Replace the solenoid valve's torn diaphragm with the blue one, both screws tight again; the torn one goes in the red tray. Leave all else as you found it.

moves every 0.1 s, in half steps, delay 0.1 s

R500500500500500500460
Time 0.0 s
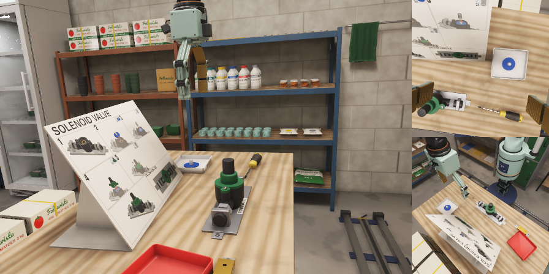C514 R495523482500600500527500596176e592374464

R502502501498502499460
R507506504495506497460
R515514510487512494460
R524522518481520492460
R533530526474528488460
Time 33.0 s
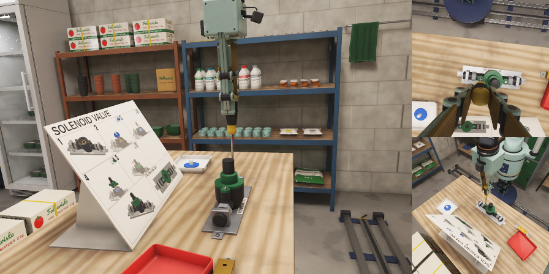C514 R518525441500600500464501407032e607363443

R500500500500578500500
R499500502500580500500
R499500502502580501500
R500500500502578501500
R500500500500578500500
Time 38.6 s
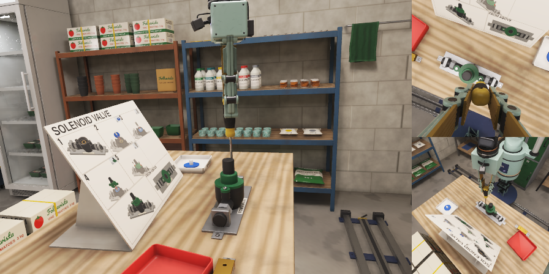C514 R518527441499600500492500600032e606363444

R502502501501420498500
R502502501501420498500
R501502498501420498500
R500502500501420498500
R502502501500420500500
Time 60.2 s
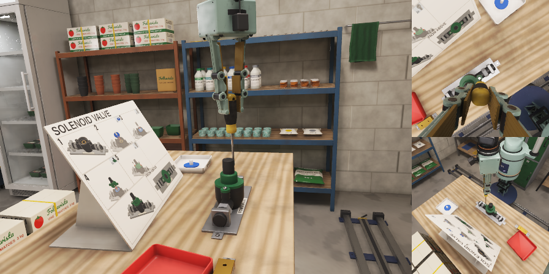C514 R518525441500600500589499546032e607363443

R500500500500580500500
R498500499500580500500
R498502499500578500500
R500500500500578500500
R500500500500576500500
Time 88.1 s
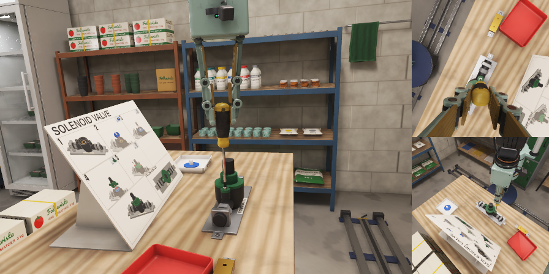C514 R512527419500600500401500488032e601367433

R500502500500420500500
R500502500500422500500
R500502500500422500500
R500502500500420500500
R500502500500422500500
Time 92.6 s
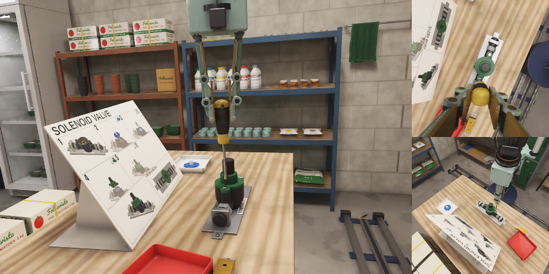C514 R511526418500600500599500489031e602367433

R500502500500570500500
R499502502500548500500
R499500502500520500500
hold
hold
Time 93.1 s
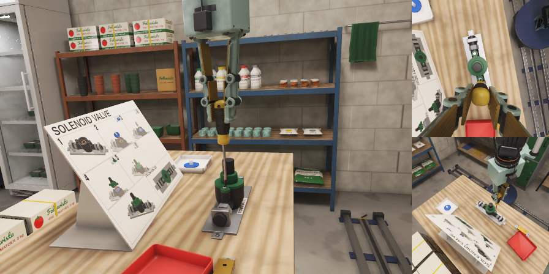C514 R511526418500600500581499441031e601367433

hold
R498500499
R497502498
R497504498500502500500
R500506500502496501500
R502506501501466503500
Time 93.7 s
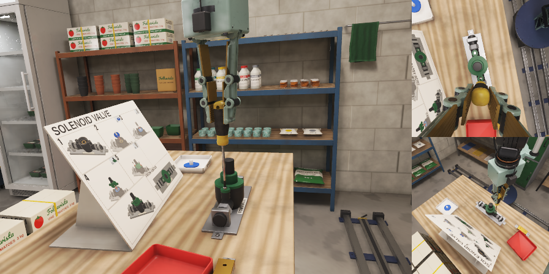C514 R511526418500600500581500441031e601367432

R501506498499436502500
R501504498500422500500
R501504498500420500500
R503502499500420500500
R503502499500420500500
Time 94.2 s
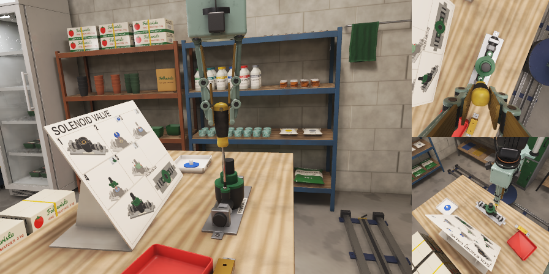C514 R511527418500600500600500501031e601367432

R503502499500420500500
R502502501500420500500
R502502501501420498500
R500502500501420498500
R502502501500420500500
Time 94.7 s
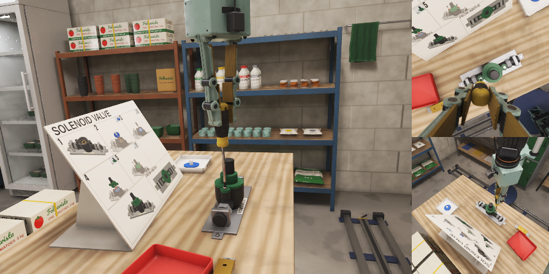C514 R511527418500600500571500571031e601367432

R502502501500422500500
R502502501502422501500
R500502500503420499500
R499502502500420500500
R499502502500420500500
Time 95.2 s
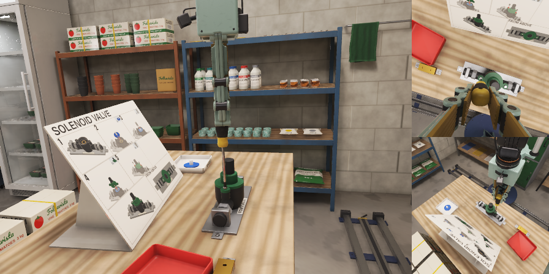C514 R512527418500600500502500600031e601367432

R500502500502420501500
R500502500502420501500
R500502500500420500500
R499502502500420500500
R500502500500422500500
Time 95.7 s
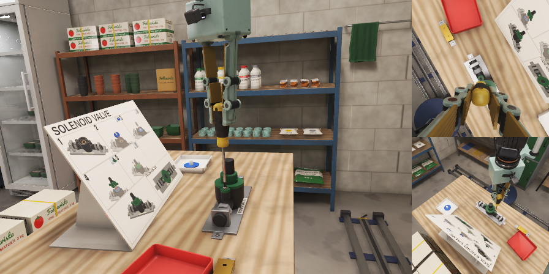C514 R512527418500600500432500573031e601367432

R500502500500422500500
R500502500500420500500
R502502501500420500500
R500502500500420500500
R500502500500420500500
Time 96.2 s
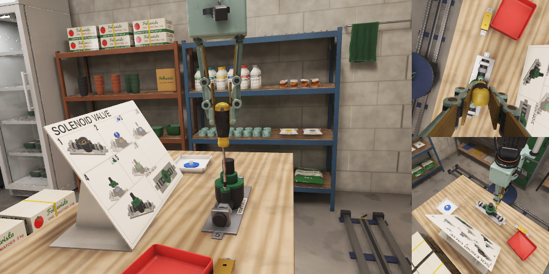C514 R512527419500600500400500506031e601367432

R500502500500420500500
R500502500500420500500
R500502500498420499500
R500502500498420499500
R500502500500420500500
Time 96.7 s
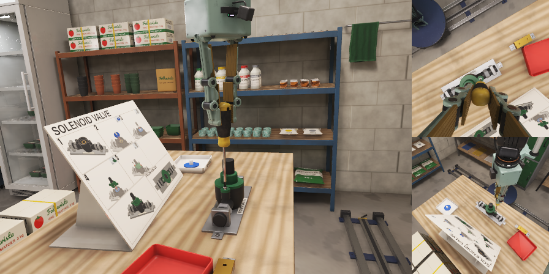C514 R512527419500600500425500434031e602367433

R500502500500422500500
R500502500500426500500
R499502502500430500500
R500502500500452500500
R500502500501480498500
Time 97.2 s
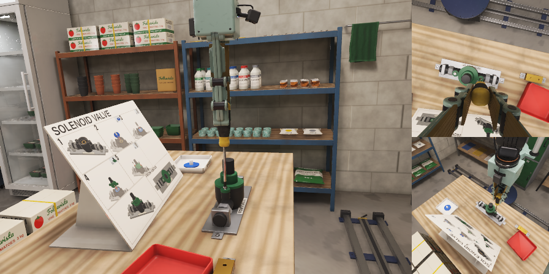C514 R512527419499600500485500401031e602367433

hold
R500502500500500500500
hold
hold
R499496502
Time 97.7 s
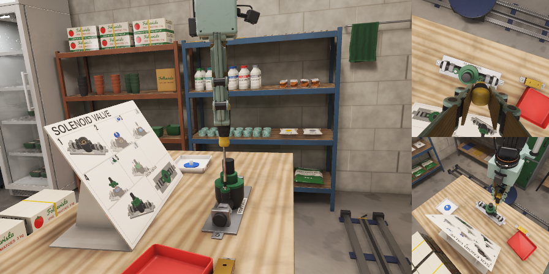C514 R511527419500600500490500401031e601367433

R498486503
R496482502500522500500
R499490502500556500500
R499498502500576500500
R502500501500580500500
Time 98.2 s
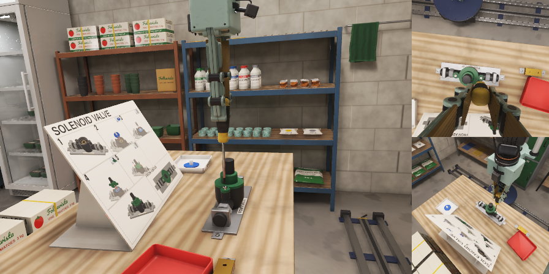C514 R511525419500600500463500407032e602366433

R503498499500578500500
R503500499500578500500
R502500501500578500500
R502500501500580500500
R503498499500580500500
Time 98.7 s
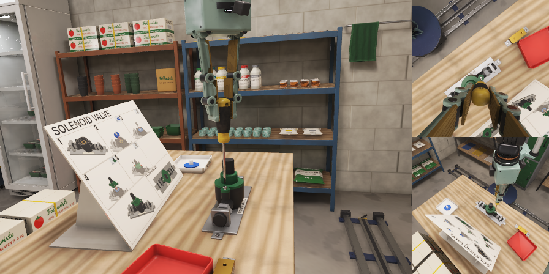C514 R512525419500600500409500459032e603366433

R503498499500580500500
R501500498500580500500
R501500498500578500500
R502500497500578500500
R502500497500580500500
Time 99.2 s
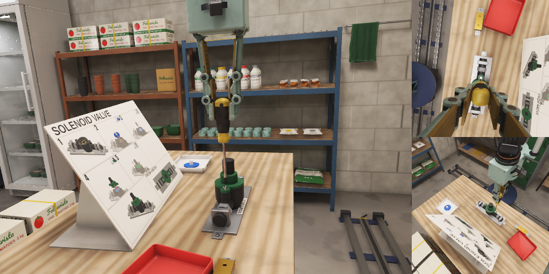C514 R512525419500600500406500533032e603366433

R501500498500580500500
R501500498498580499500
R501500498498580499500
R499500497500580500500
R499500497500580500500
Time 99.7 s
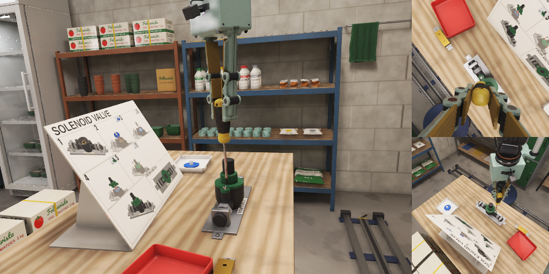C514 R512525418500600500456500590032e603366433

R499500497500578500500
R498500499500578500500
R497500498500580500500
R497500498500580500500
R498500499500580500500
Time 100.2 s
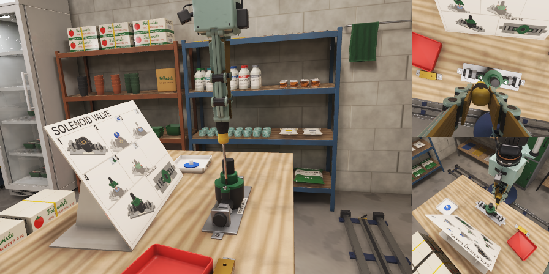C514 R512525418500600500531500595032e603366432

R498500499500580500500
R498500499499580502500
R498500499500580500500
R497500501500580500500
R497500501500578500500
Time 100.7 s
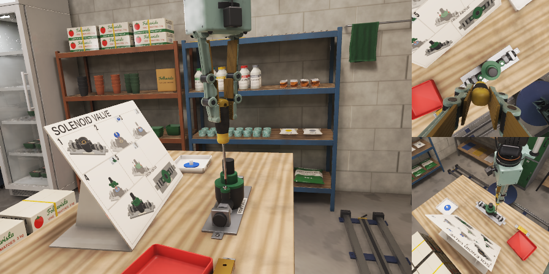C514 R512525418500600500589500547032e602366432

R499500502500578500500
R499500502500580500500
R497502501500580500500
R497502501500578500500
R499500502500572500500
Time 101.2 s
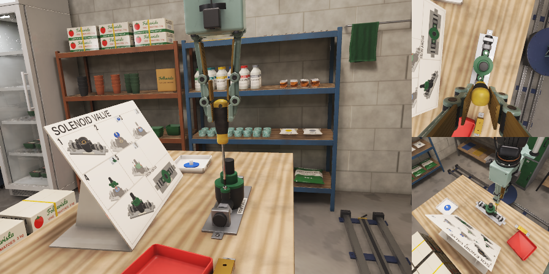C514 R511525418500600500596500472032e602367432

R501500503500558500500
R502500501500532500500
R500500500
hold
hold
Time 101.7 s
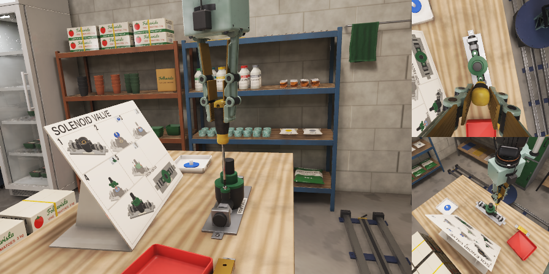C514 R511526418500600500581500441032e601367433

R500506500
R499510502500494500500
R500510500500466500500
R501504498499436502500
R503506499499422502500
R501506498500420500500
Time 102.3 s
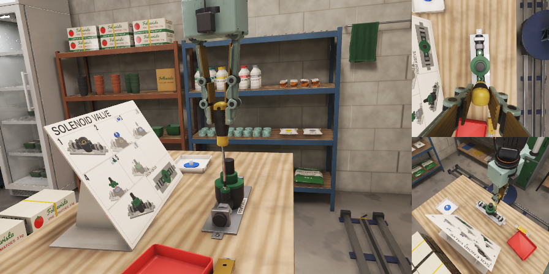C514 R511527418500600500593500463032e601367432

R501502498500420500500
R501504498500420500500
R502502501500420500500
R502502501500420500500
R502502501500420500500
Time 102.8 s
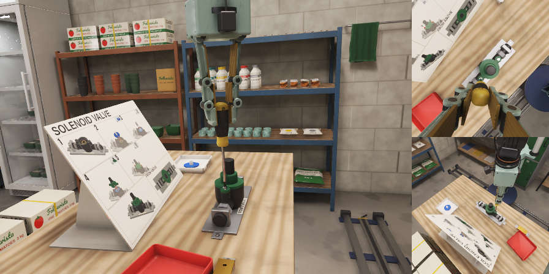C514 R511527418500600500592500538031e601367432

R502502501502420501500
R500502500503420499500
R500502500501420498500
R502502501500420500500
R502502501500420500500
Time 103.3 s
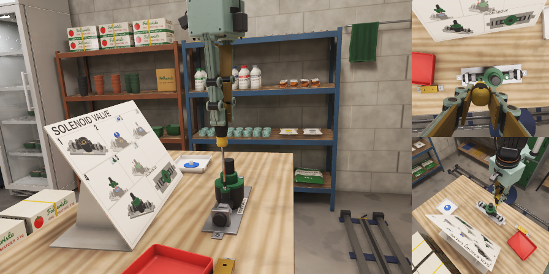C514 R511527418500600500540500592031e601367432

R502502501502420501500
R499502502501420498500
R502502501501420498500
R500502500500422500500
R502502501502422501500
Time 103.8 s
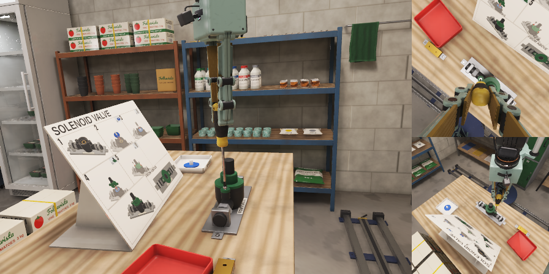C514 R511527418500600499464500593031e601367433

R500502500502420501500
R500502500500420500500
R499502502501420498500
R499502502500420500500
R502502501502420501500
